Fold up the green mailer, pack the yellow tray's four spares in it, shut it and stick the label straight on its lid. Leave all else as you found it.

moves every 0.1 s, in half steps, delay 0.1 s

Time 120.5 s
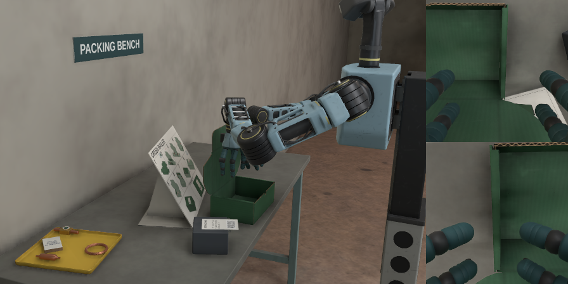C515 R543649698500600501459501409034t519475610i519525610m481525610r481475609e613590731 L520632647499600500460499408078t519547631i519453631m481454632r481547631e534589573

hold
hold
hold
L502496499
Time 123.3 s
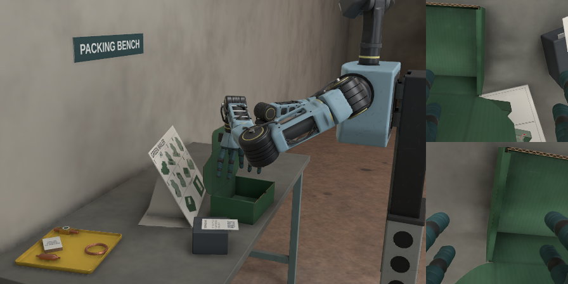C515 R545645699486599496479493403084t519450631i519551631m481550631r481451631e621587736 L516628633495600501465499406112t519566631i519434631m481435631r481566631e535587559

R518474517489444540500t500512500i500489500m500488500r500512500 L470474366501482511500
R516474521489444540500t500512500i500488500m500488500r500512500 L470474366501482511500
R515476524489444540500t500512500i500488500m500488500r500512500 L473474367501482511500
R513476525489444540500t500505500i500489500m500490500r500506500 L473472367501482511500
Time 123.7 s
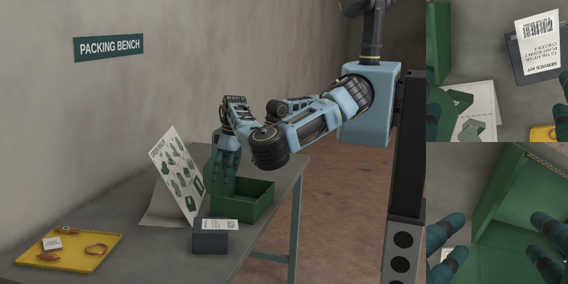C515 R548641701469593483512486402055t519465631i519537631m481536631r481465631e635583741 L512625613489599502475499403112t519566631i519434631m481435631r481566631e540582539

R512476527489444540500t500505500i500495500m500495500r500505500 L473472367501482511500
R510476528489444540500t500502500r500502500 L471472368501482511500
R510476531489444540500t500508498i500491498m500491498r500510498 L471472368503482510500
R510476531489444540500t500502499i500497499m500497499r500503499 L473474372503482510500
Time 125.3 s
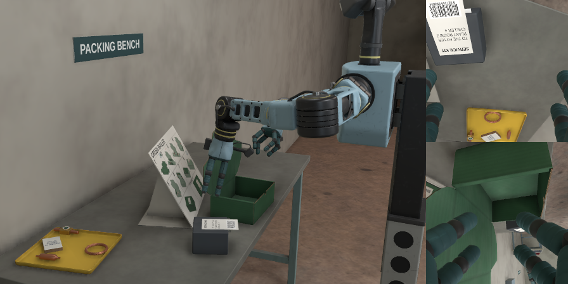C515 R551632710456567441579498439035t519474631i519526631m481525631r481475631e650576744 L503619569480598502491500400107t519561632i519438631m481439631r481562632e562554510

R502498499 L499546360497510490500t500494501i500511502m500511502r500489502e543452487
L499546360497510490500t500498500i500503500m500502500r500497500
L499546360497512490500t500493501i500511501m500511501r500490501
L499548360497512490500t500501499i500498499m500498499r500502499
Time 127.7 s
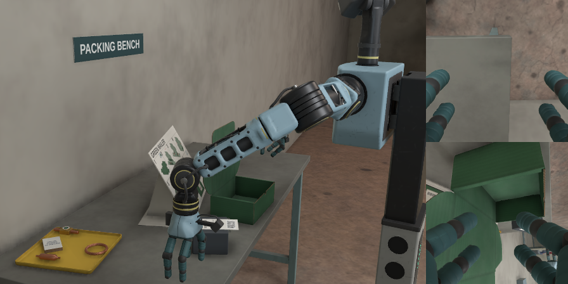C515 R556632709450567446572498431035t519474631i519526631m481525631r481475631e657576731 L484644503499600499461499408087t519552631i519448631m481448631r481552631e550550506

B507551431
B508555425
B509557421
B510559419
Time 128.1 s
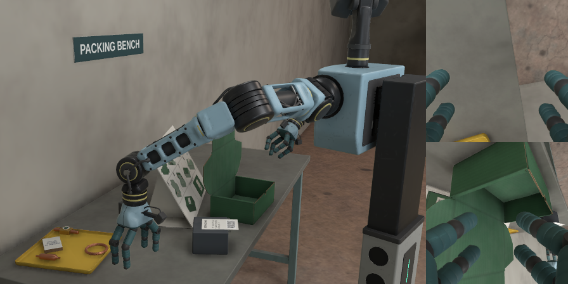C515 R563632705440567457557498418035t519474631i519526631m481525631r481475631e667576707 L452644517499600500443499418087t519552631i519448631m481448631r481552631e517550507

B510559419
B509559421
B508556423
B508553427
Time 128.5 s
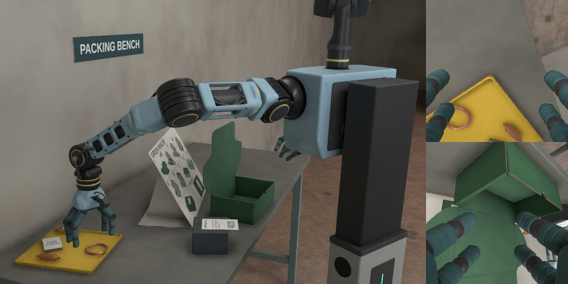C515 R571632698431567473535498406035t519474631i519526631m481525631r481475631e673576676 L418645543500600500425500433087t519552631i519448631m481448631r481552631e479550517

L504496500500500500500 B508549433
B506544440
L503498501 B505538448
B504531458
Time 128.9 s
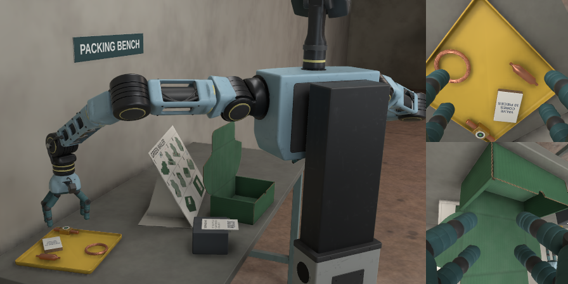C515 R576632692427567487516498401035t519474631i519526631m481525631r481475631e672576649 L395645570500600500414500450087t519552631i519448631m481448631r481552631e450550533

B503524468
B502516478
B501508489
hold
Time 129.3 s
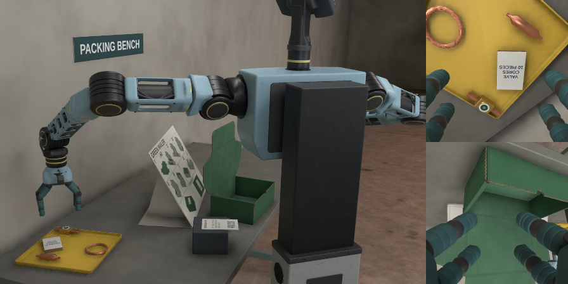C515 R579632688426567495506498400035t519474631i519526631m481525631r481475631e669576636 L386645585500600500409500459087t519552631i519448631m481448631r481552631e437550543

hold
hold
hold
hold
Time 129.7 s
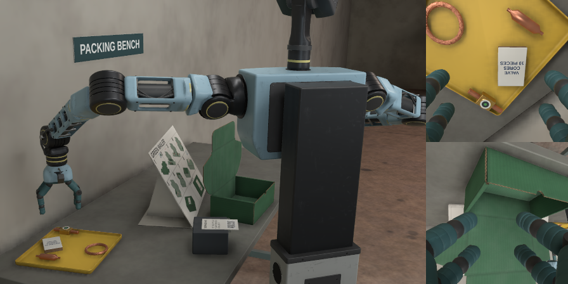C515 R579632688426567495505498400035t519474631i519526631m481525631r481475631e669576635 L386644586500600500409500459087t519552631i519448631m481448631r481552631e436550543

L492524497t500492500i500508500m500507500r500492500
L485548497t500497500i500505500m500504500r500495500
L478568498500502500500t500487500i500519500m500519500r500481500
L476578497t500495500i500504500m500504500r500496500
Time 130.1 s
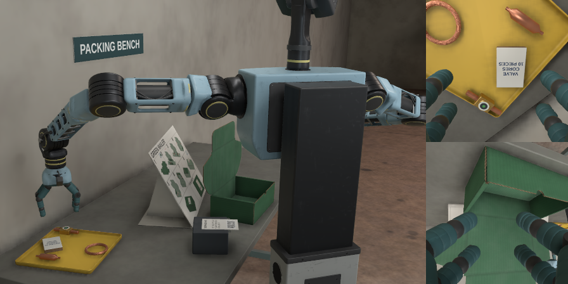C515 R579632688426567495505498400035t519474631i519526631m481525631r481475631e669576635 L385647586500600500409500459079t519547631i519452631m481452631r481547631e436553545

L473580496t500496500i500503500m500504500r500497500
L475580495
L480572497
L487566498
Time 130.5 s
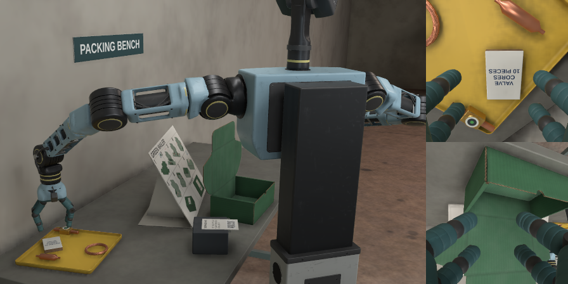C515 R579632688426567495505498400035t519474631i519526631m481525631r481475631e669576635 L380660586501600500408501460066t519541631i519459631m481459632r481541632e435563551

L495558498
L499554498
L499546498
L502538499
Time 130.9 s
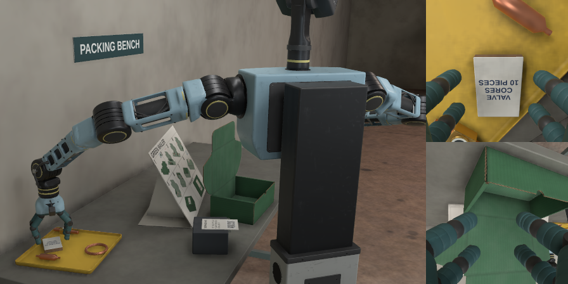C515 R579632688426567495505498400035t519474631i519526631m481525631r481475631e669576635 L379670586500600500408500460066t519541631i519459631m481459632r481541632e436573557

L502524499
hold
hold
L502500499
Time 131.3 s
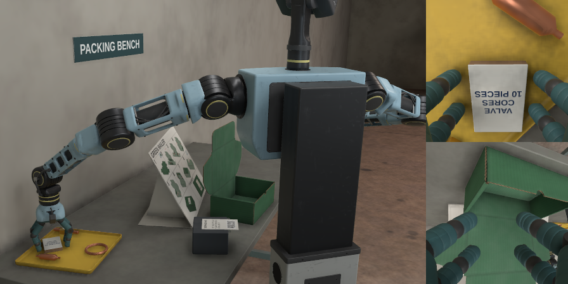C515 R579632688426567495505498400035t519474631i519526631m481525631r481475631e669576635 L378675586500600500408500460066t519541631i519459631m481459632r481541632e437577560

hold
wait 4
L504498498
hold
hold
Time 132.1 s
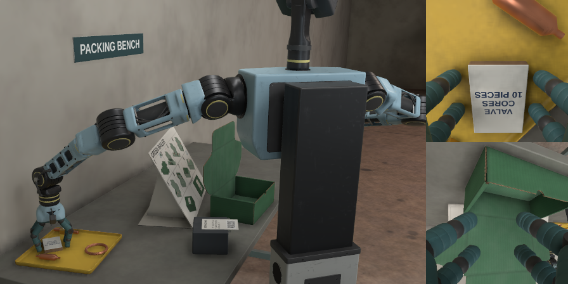C515 R579632688426567495505498400035t519474631i519526631m481525631r481475631e669576635 L379675586500600500408500460066t519541631i519459631m481459632r481541632e437578560

hold
L503496501t500495500i500504500m500504500r500496500
L503496501500502500500
Lt500495500i500504500m500504500r500496500
Lt500495500i500505500m500504500r500495500
